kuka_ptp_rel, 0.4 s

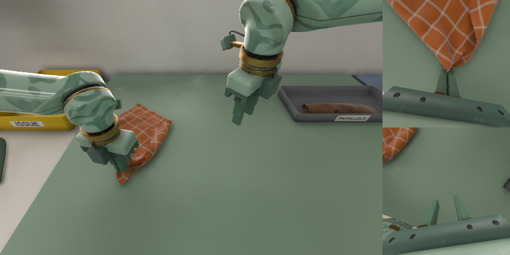R joints 137 26 -118 101 -91 88 -6, 509 -120 1018, 9 -1 -100, 70 -71 7, 36. L joints 122 42 -118 119 -109 83 36, 447 176 899, 3 0 -100, -24 -97 0, 2. Torso joints 248. Base. Head 0 44. Camera 187 0 1286, 72 0 -69, 0 -100 0

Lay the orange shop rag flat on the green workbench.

R: PTP_REL {A1 -3.30, A2 -7.61, A3 2.62, A4 -6.82, A5 0.74, A6 -0.84, A7 -0.56}
L: PTP_REL {A1 1.48, A2 1.89, A3 -1.58, A4 9.32, A5 -1.61, A6 -0.69, A7 5.27}
L: GRIP(0.0)
